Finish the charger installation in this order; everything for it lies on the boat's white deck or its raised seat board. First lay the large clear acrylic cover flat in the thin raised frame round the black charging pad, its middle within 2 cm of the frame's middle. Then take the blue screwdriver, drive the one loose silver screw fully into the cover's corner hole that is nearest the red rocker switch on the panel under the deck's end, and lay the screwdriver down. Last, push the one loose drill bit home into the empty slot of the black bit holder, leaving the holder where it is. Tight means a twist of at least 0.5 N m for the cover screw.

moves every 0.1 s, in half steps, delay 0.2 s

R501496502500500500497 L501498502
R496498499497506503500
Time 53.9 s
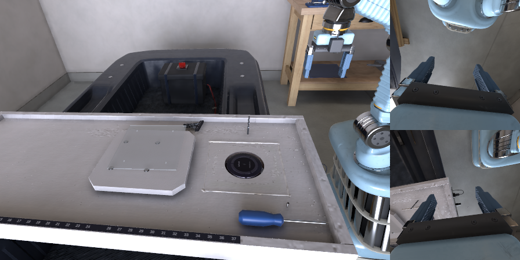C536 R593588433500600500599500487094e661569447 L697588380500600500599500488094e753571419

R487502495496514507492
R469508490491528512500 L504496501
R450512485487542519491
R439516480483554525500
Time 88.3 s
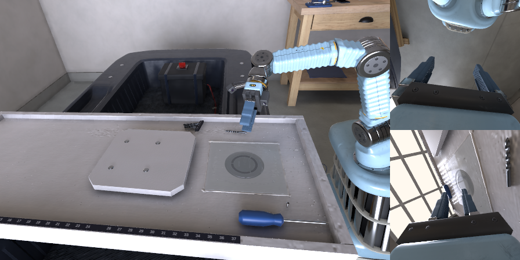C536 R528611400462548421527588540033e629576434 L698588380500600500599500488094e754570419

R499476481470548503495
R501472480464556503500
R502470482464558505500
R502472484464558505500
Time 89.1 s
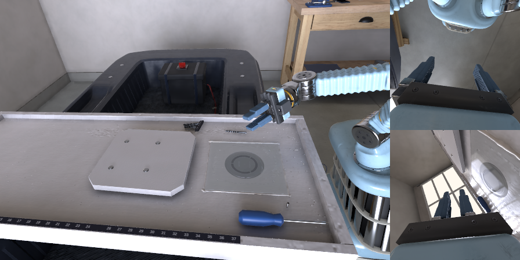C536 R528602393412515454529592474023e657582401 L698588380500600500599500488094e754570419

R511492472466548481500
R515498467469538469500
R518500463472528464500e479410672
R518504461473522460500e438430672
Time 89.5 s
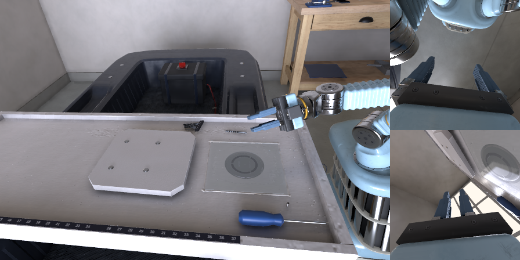C536 R530600388404519482526579444023e666580404 L698588379500600500599500488094e754570419

R522516454471524451500
R527520449468524447500
R530518446469522445500
R531518444473518444500e415514509
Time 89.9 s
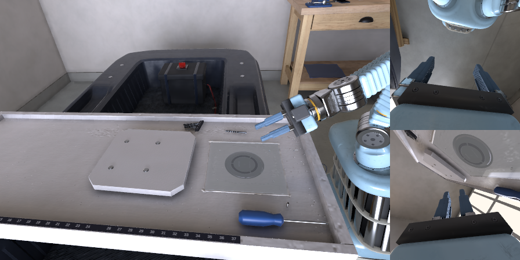C536 R534603378412546490537555425023e652571430 L698588380500600500599500488094e753571419

R534522439479508445500e434520477
R539526429483496446500e456524447
R542534416487482445500e459534428
R542542409491474444500
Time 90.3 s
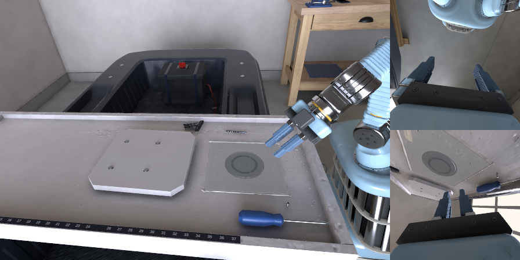C536 R541608365435575486547525416023e638575427 L698588380500600500599500488094e754571419

R531546417493476453500
R515544434494482466500
R497542456497490481500
R483538471498496491500
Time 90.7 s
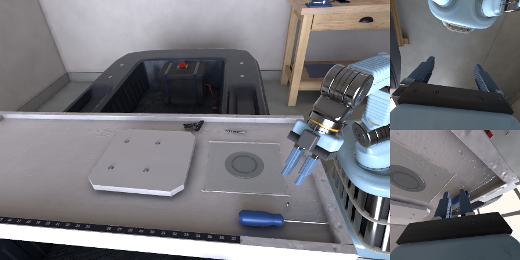C536 R548616348466590474565503424023e629584412 L698588380500600500599500488094e754571419

R482528483
R486518490
hold
R498500500
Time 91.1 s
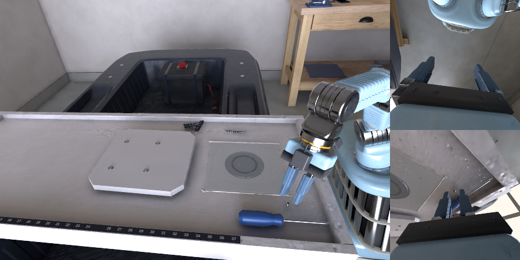C536 R545622344470591473566499425023e624589407 L698588380500600500599500488094e754571419

hold
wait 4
R500500500
R499504498500500500494
R499508498
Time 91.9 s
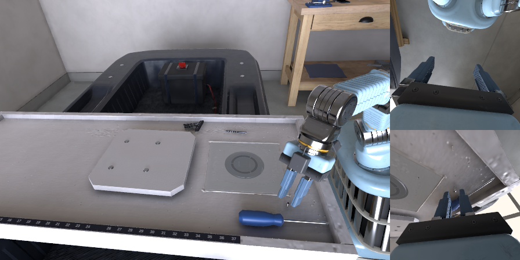C536 R544623343470591473566500425023e624590406 L698588380500600500599500488094e754571419

R498508500500500500492
R500508502
R502504500
R504500501
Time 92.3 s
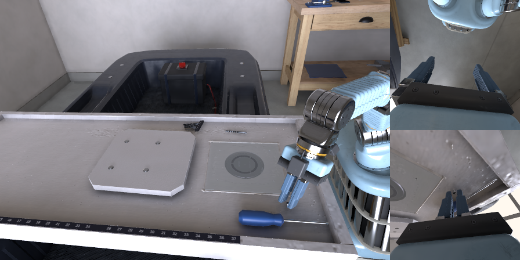C536 R544626343470591473566500425013e624590406 L698588380500600500599500488094e754571419

hold
R501496502
hold
hold
hold
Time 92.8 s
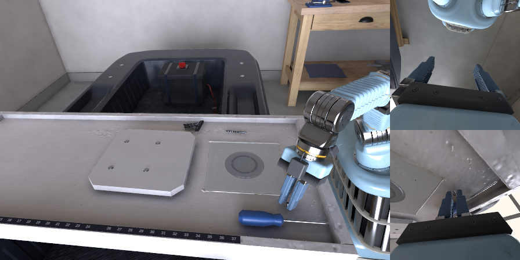C536 R544626343470591473566500425013e624590406 L698588380500600500599500488094e754571419

hold
R502496500500500500497
R502496500500500500497
hold
R501496502500500500497
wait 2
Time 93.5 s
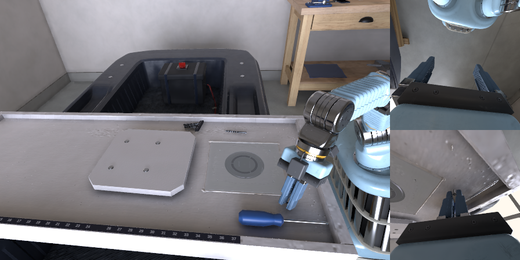C536 R544626343470591473566499425007e624590406 L698588380500600500599500488094e754571419

hold
R503496503500500500497
hold
hold
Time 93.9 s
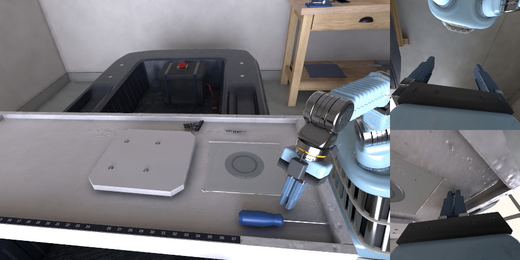C536 R544626343470592473566499425007e624590406 L698588380500600500599500488094e754571419

R502496500
hold
R502490500
R501484502
R499478510
R498476522500502502500
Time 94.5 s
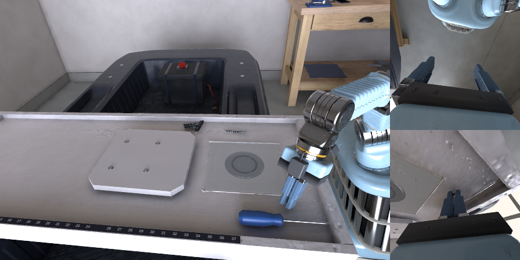C536 R544625343470592473566499425006e623590406 L698588380500600500599500488094e754571419

R497480543500506500500
R495486559500510500500
R492490570500512500500
R492494570500512500500
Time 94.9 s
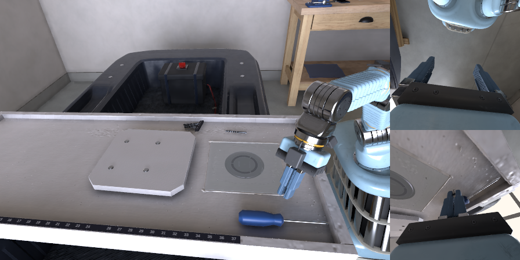C536 R543622350469591474563500422006e625587411 L698588380500600500599500488094e754571419

R495498561500510500500
R496504547500508498500
R499506529
R501506511
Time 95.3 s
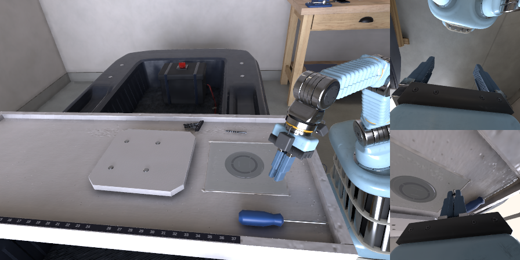C536 R541622362468592476557499418006e627582419 L698588380500600500599500488094e754571419

R501502502
hold
hold
R504496501
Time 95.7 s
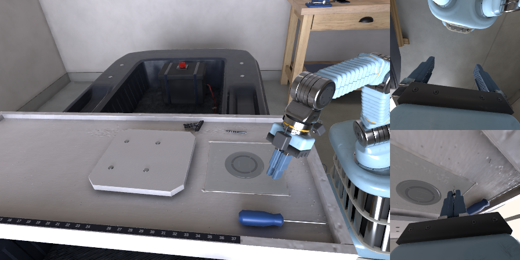C536 R541624364468592477557499418006e627582420 L698588380500600500599500488094e754571419

hold
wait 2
R502498500
R502500500
R502502499
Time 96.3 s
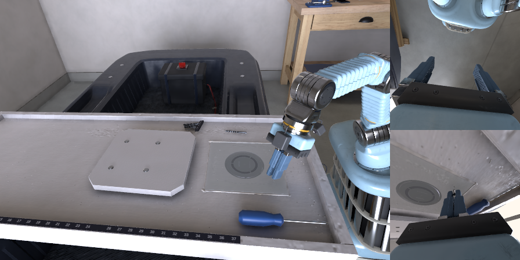C536 R541624364468592477557499418006e627581420 L698588380500600500599500488094e754571419

R504500499
hold
hold
hold
